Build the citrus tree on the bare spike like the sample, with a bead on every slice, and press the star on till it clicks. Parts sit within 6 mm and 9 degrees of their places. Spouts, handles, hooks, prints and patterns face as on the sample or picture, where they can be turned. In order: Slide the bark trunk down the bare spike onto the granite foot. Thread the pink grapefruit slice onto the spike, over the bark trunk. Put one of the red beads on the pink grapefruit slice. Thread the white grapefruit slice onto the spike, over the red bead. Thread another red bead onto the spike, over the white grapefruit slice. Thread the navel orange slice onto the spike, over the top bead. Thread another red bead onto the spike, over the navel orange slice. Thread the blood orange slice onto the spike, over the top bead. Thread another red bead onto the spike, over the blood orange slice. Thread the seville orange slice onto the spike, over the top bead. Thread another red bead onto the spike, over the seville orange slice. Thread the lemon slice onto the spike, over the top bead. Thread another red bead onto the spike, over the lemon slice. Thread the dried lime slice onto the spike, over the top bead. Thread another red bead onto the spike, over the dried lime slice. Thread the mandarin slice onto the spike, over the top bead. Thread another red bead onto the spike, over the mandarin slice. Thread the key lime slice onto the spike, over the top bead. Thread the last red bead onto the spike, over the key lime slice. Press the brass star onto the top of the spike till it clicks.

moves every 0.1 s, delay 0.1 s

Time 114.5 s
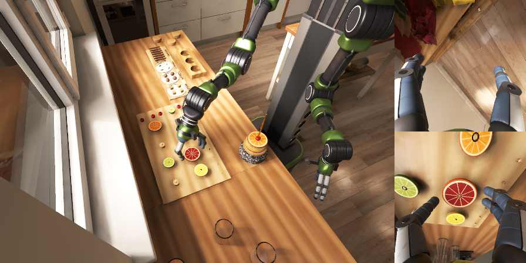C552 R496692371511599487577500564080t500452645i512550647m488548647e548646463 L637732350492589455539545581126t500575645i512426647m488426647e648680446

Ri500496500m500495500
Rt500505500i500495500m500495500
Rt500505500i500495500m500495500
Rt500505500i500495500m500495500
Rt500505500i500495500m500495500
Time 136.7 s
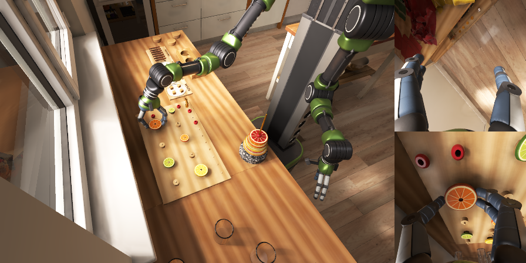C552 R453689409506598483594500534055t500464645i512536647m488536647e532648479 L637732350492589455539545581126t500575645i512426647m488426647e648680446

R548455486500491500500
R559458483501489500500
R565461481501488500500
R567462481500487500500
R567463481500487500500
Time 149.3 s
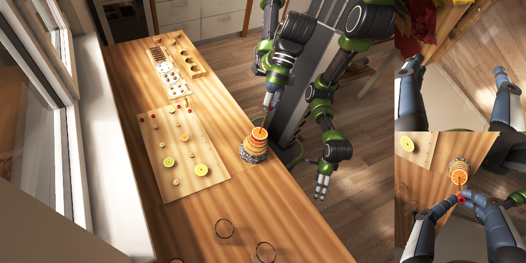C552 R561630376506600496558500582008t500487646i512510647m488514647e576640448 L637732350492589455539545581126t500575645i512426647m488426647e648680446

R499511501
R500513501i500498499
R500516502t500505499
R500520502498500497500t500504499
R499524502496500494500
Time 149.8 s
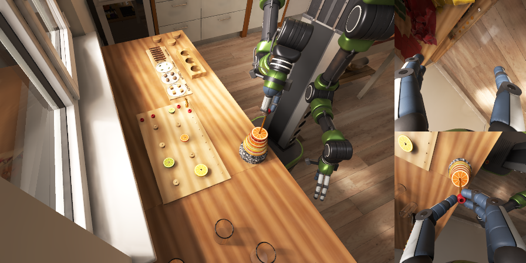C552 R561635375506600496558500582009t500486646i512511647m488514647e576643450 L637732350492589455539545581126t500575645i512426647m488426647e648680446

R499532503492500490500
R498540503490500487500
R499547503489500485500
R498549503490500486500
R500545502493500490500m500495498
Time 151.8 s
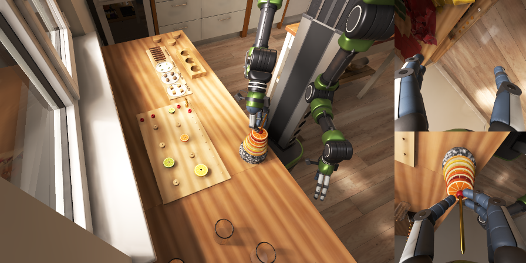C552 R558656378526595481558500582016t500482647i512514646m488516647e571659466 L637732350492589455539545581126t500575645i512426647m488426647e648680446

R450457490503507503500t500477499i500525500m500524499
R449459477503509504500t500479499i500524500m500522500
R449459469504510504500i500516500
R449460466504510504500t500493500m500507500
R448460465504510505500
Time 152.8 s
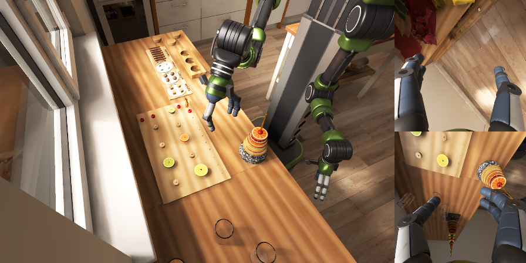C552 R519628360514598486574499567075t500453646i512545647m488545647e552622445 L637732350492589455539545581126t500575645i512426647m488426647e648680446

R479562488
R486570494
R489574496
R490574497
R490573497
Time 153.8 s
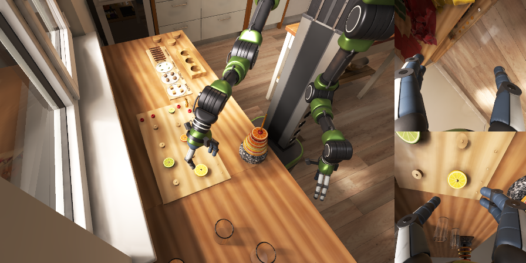C552 R506676352512598487577499564075t500453646i512545647m488545647e550629449 L637732350492589455539545581126t500575645i512426647m488426647e648680446

R497524500
R498514501
hold
R500502502
hold
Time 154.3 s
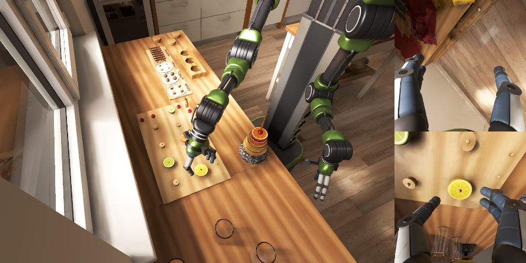C552 R505686352512598487577500564075t500453646i512545647m488545647e550628449 L637732350492589455539545581126t500575645i512426647m488426647e648680446

hold
hold
hold
R501508501t500504500i500495500m500495500
R501517502
R501522502t500505500m500495500
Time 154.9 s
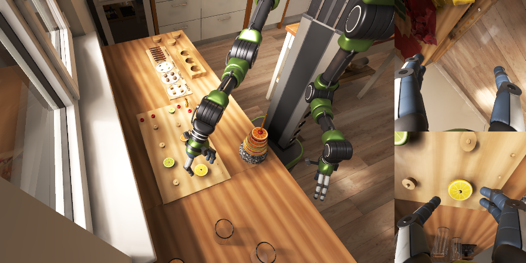C552 R505687352511598486577500564072t500455646i512543647m488543647e550628449 L637732350492589455539545581126t500575645i512426647m488426647e648680446

R500519502t500505500i500495500m500495500
R500512502t500505500i500495500m500495500
Rt500505500i500495500m500495500
Rt500505500i500495500m500495500
Rt500505500i500495500m500495500
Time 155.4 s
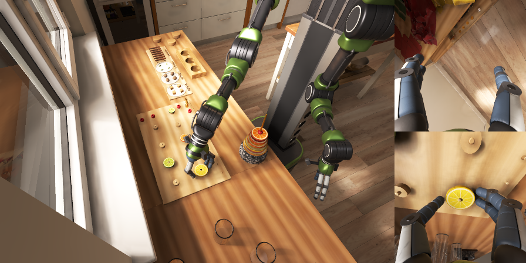C552 R505694352511598487577500564058t500462646i512536647m488536647e549626448 L637732350492589455539545581126t500575645i512426647m488426647e648680446

R501499502t500505500i500495500m500495500
Rt500505500i500495500m500495500
Rt500502500i500495500m500495500
Rt500502499i500498499m500499499
Rt500505499i500497499m500497499
R501497502
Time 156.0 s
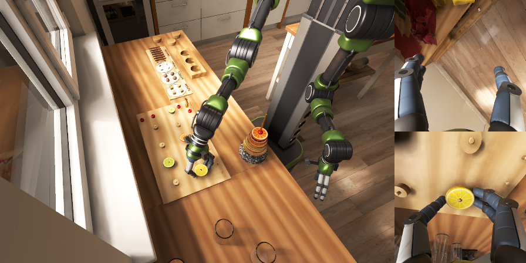C552 R505694352511598487577500564049t500465646i512531647m488531647e549626448 L637732350492589455539545581126t500575645i512426647m488426647e648680446

R501486502t500506499
R502473502m500497500
R510457505500498500500
R519446509500496500500i500496500
R530440514500494500500
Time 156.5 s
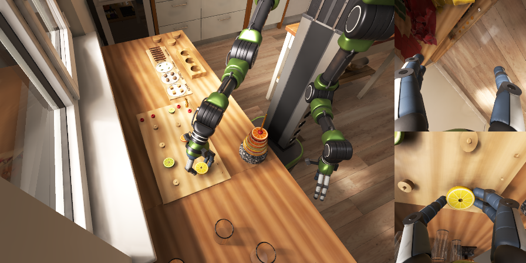C552 R506686352511598486576500565047t500467645i512532646m488532647e551631450 L637732350492589455539545581126t500575645i512426647m488426647e648680446

R537439518500493500500
R542440520500492500500
R543440521501491500500
R544440521501491500500
R544440520501491500500
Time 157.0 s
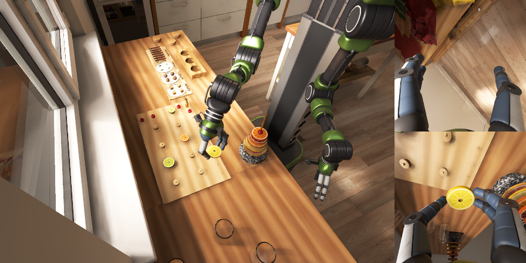C552 R518665357512598487571501571047t500468645i512531647m488532647e556639453 L637732350492589455539545581126t500575645i512426647m488426647e648680446

R545442521501491499500
R546443521500491499500
R549448522500492499500
R552455523500493500500
R554466524501495500500
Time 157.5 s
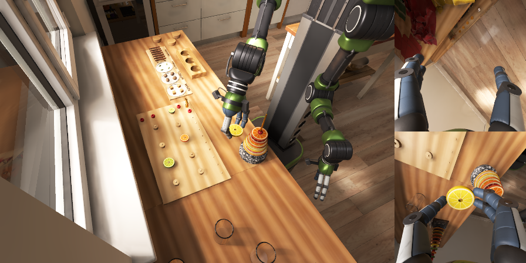C552 R537642366513598489561501579047t500468645i512531647m488532647e563640451 L637732350492589455539545581126t500575645i512426647m488426647e648680446

R554475524501496500500
R550485522
R543492520
R534497516
R524499512
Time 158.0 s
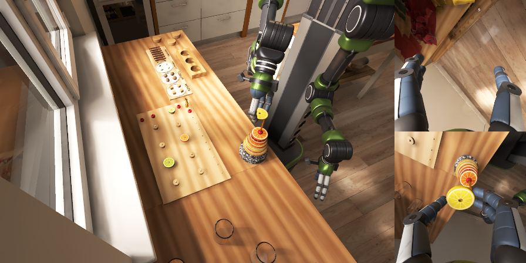C552 R556634374514599490558501581047t500468645i512531647m488532647e572643451 L637732350492589455539545581126t500575645i512426647m488426647e648680446

R515499508
hold
hold
hold
hold
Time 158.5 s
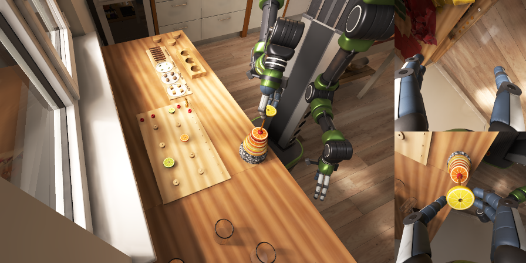C552 R561634376514599490558500581047t500468645i512531647m488532647e574644451 L637732350492589455539545581126t500575645i512426647m488426647e648680446

R500502501
R500505501
R500511501
R500516501499500499500
R499524501498499497500
R499533502496499494500
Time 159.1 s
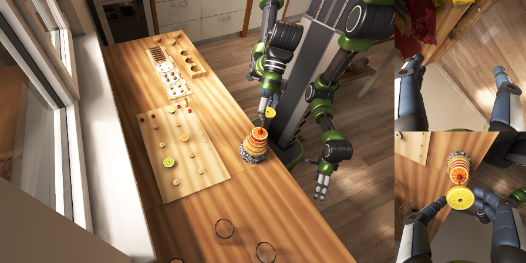C552 R561637376514599490558500581047t500468645i512531647m488532647e574646453 L637732350492589455539545581126t500575645i512426647m488426647e648680446

R499545503494500491500
R499552503492500489500
R499550503493500491500
R500542502
R500527502t500503500i500496499m500496499
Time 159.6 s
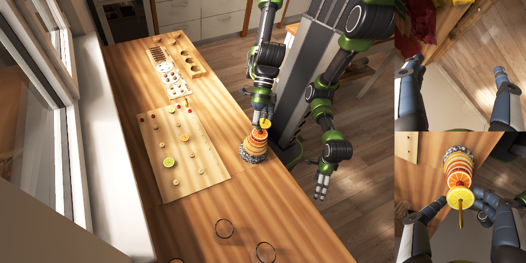C552 R561653376524596484558500582047t500468645i512531647m488532647e572656463 L637732350492589455539545581126t500575645i512426647m488426647e648680446

hold
R500506501
hold
hold
hold
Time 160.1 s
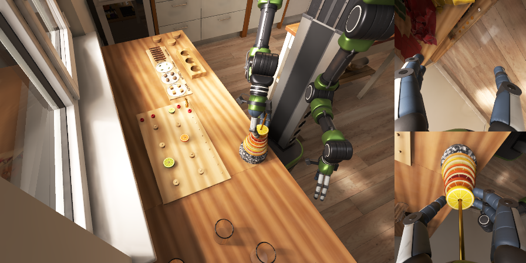C552 R561660376526595482557500582047t500467646i512531647m488531646e572660467 L637732350492589455539545581126t500575645i512426647m488426647e648680446

R501498502i500498500m500498500
R500495502t500501500i500499500m500499500
R497488504t500499500i500501500m500501500
R493482507t500497500i500502500m500502500
R493483507t500496500i500504500m500504500
Rt500496500i500505500m500505500
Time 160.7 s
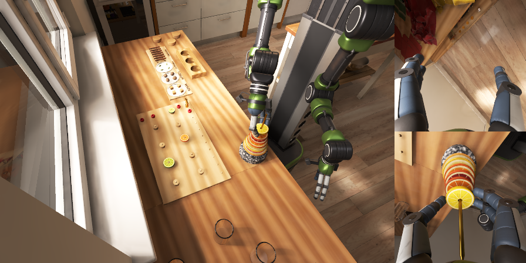C552 R560658376526595482557500582049t500465646i512532647m488532646e572659466 L637732350492589455539545581126t500575645i512426647m488426647e648680446

Rt500495500i500507500m500507500
Rm500505500
hold
hold
R491499509t500504500i500496500m500496500
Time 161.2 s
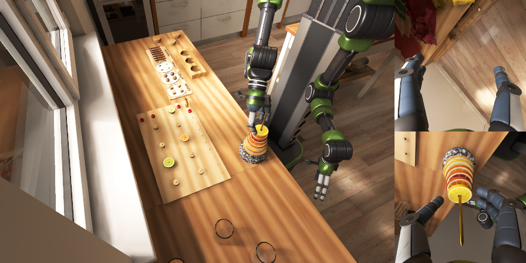C552 R559655377526595482557500582062t500460646i512539647m488539646e571658466 L637732350492589455539545581126t500575645i512426647m488426647e648680446

R480500519500501500500t500512500i500488500m500488500
R466504531501504500500t500512500i500488500
R456510539502507501500t500502500i500498500m500498500
R451517544504511502500t500505499i500496499m500496499
R449523546505514503500t500502500i500499500m500499500
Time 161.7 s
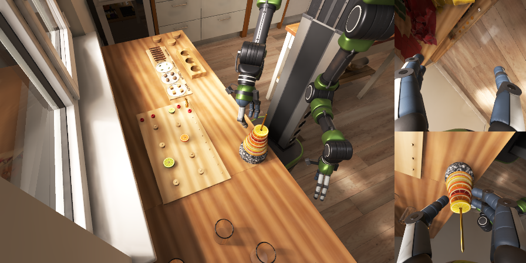C552 R549657386525595482561499579044t500469646i512530647m488530647e568661470 L637732350492589455539545581126t500575645i512426647m488426647e648680446

R448526546506516504500t500506499i500495499m500495500
R448528546507517504500t500504499m500497500
R448529546507518505500t500501500i500499500m500499500
R448529546507518505500t500504500i500497500m500498500
R448529546507518505500t500499501i500500501m500500501
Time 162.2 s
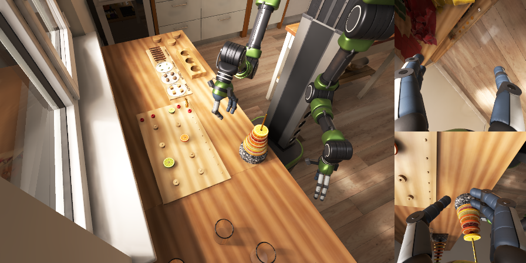C552 R528667403517597485576497564036t500474645i512527646m488526646e564667481 L637732350492589455539545581126t500575645i512426647m488426647e648680446

R447529546507518504500
R447528546507518504500
R448529546507518504500
R451527543507517504500
R454525540507516504500
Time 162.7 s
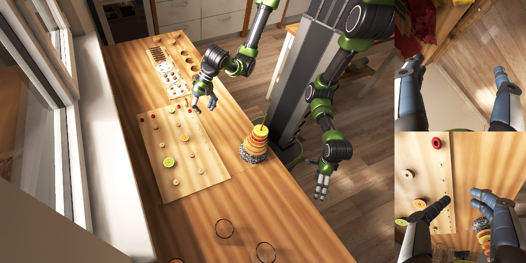C552 R506680422508599491591496542036t500473646i512526647m488527647e561671491 L637732350492589455539545581126t500575645i512426647m488426647e648680446

R460521535506514504500
R467518530505512504500
R475514523503509503500
R482510517502507502500
R490506510
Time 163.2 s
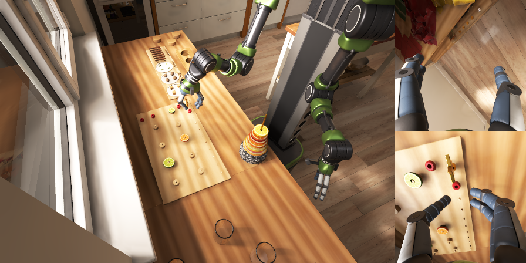C552 R494686432504600496596497528036t500473646i512526647m488527647e559672495 L637732350492589455539545581126t500575645i512426647m488426647e648680446

R495503506
hold
hold
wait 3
R500509500t500505500i500494500m500494500
R500518500
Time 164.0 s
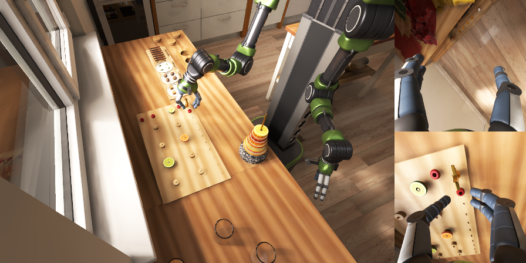C552 R492688434503600497597498526036t500473646i512526647m488527647e559672496 L637732350492589455539545581126t500575645i512426647m488426647e648680446

R501522501t500505500i500494500m500493500
R501519501t500505500i500494500m500493500
R501512501t500505500i500494500m500493500
Rt500505500i500494500m500493500
Rt500505500i500494500m500493500
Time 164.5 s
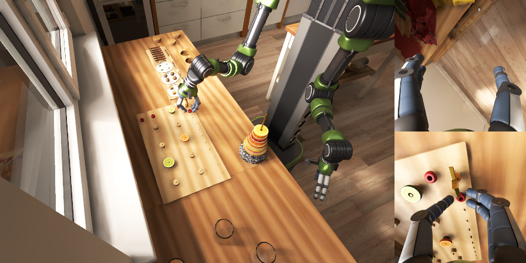C552 R492694434503600497597498526021t500480646i512518647m488517647e561673498 L637732350492589455539545581126t500575645i512426647m488426647e648680446

Rt500505500i500494500m500493500
Rt500506500i500494500m500493499
Rt500501499i500497499m500493499
Rt500504498i500497498m500497498
R501498501t500507497i500495498m500495498
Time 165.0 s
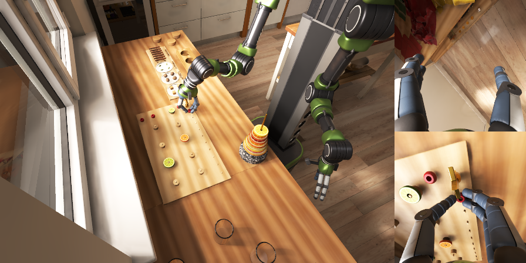C552 R492695434503600497597498526010t500484646i512512648m488510648e561673498 L637732350492589455539545581126t500575645i512426647m488426647e648680446

R501488500t500508497i500495498m500495497
R502474499500499500500
R511460492500497500500
R521453484500493500500i500494498
R533450474500490500500
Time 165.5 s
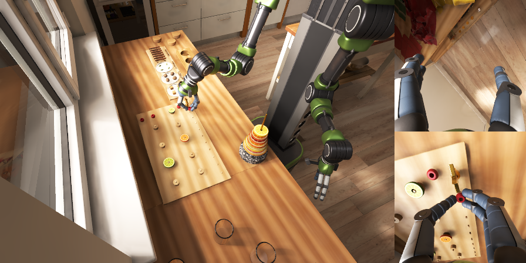C552 R492689433503600497596498526008t500485645i512512647m488510647e560672496 L637732350492589455539545581126t500575645i512426647m488426647e648680446

R541452467500487500500
R545454463499486500500
R547456462499485500500
R548456462499485499500
R548456462499484499500
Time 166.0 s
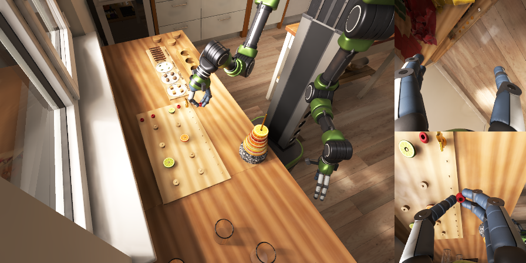C552 R507671421503600497591499541008t500485645i512512647m488510647e560668486 L637732350492589455539545581126t500575645i512426647m488426647e648680446

R548456462499484499500
R548456462499484500500
R548456462499485500500
R548456462499485499500
R548456462499485499500
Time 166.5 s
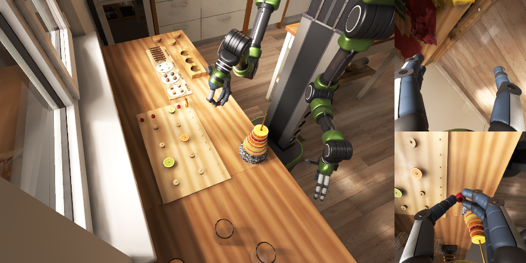C552 R525655406504600497581499559008t500485645i512512647m488510647e562661472 L637732350492589455539545581126t500575645i512426647m488426647e648680446

R548456462499484499500
R548456462499484500500
R548457463499485500500
R547462464499487500500
R545469465498489499500
